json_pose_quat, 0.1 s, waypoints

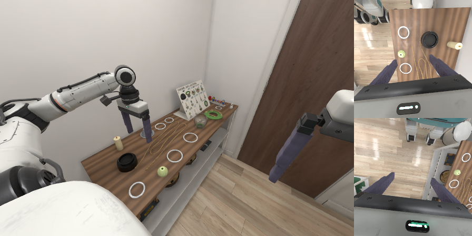R 366 -70 376, 0 0 -100, 0 100 0, 128. L 345 455 243, 1 -1 -100, -12 99 -2, 113. Base. Head 40 32. Camera 138 58 591, 65 55 -53, 64 -77 0
{"right": {"position": [0.366, -0.070, 0.376], "rotation": [0.000, -0.001, -1.000, -0.001], "gripper": 0.128}, "left": {"position": [0.345, 0.455, 0.243], "rotation": [0.005, -0.061, 0.998, -0.007], "gripper": 0.113}, "base": [0.000, 0.000, 0.000], "head": [0.698, 0.558]}

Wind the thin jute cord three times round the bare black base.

{"left": {"position": [0.324, 0.497, 0.187], "rotation": [0.000, -0.054, 0.999, -0.001], "gripper": 0.107}, "base": [-0.001, 0.000, 0.000], "head": [0.681, 0.566]}
